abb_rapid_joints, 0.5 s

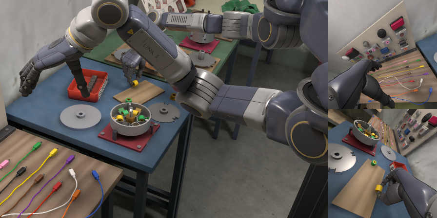R joints 70 68 -86 43 110 -72 -89, 490 -489 36, 0 0 -100, 61 79 0, 4, tips 15 34 124, 15 62 125, 6 44 68, -10 40 59, -21 40 54. L joints -43 75 40 81 -48 -98 -13, 590 66 337, 0 0 -100, -100 0 0, 96, tips 15 12 123, 21 -106 124, 4 -106 125, -13 -107 122, -28 -104 102. Torso joints 623. Base. Camera 351 742 803, 1 -81 -58, -99 -8 9
T_ROB_R: MoveAbsJ [69.7,67.9,-85.9,42.8,110.0,-72.1,-88.8], vmax, fine, tool0;
T_ROB_R: g_MoveTo 3.9;
T_ROB_R: Set_thumb [15.4,34.1,123.7];
T_ROB_R: Set_index [15.4,61.9,124.6];
T_ROB_R: Set_middle [6.3,44.0,67.5];
T_ROB_R: Set_ring [-9.5,40.1,59.3];
T_ROB_R: Set_little [-21.2,40.1,53.8];
T_ROB_L: MoveAbsJ [-43.4,75.0,39.7,80.8,-48.3,-98.0,-12.7], vmax, fine, tool0;
T_ROB_L: g_MoveTo 96.0;
T_ROB_L: Set_thumb [15.1,12.0,123.1];
T_ROB_L: Set_index [21.1,-105.6,124.2];
T_ROB_L: Set_middle [4.0,-106.2,125.3];
T_ROB_L: Set_ring [-12.5,-106.9,121.5];
T_ROB_L: Set_little [-28.1,-104.4,102.2];
Set_torso [622.7];
Set_base [0.0,0.0,0.0];

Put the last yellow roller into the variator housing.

T_ROB_R: MoveAbsJ [70.0,68.1,-85.8,43.3,109.9,-72.3,-88.4], vmax, fine, tool0;
T_ROB_R: g_MoveTo 0.0;
T_ROB_R: Set_thumb [15.5,43.3,121.3];
T_ROB_R: Set_index [16.4,53.6,122.3];
T_ROB_R: Set_middle [6.3,44.1,63.6];
T_ROB_R: Set_ring [-10.5,41.9,56.4];
T_ROB_R: Set_little [-21.3,41.5,51.1];
Set_base [-0.1,-0.1,0.0];
